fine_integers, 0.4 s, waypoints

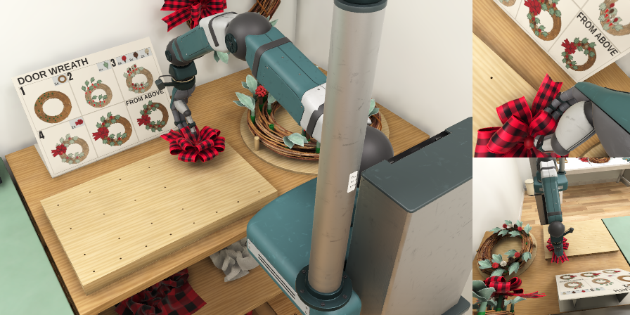R 668 38 64, -60 0 -80, 80 0 -60, 37, tips 15 19 124, 24 70 126, 6 72 125. Base. Camera -412 541 940, 66 -40 -64, -54 -84 -3
66761,3794,6358,-18511,-18521,6178,3661,1510,1943,12436,2422,7003,12583,594,7204,12543,0,0,0

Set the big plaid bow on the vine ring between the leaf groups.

66824,3774,6422,-18573,-18550,6178,2237,1518,2556,12438,2424,5920,12588,592,6416,12543,51,1,-2
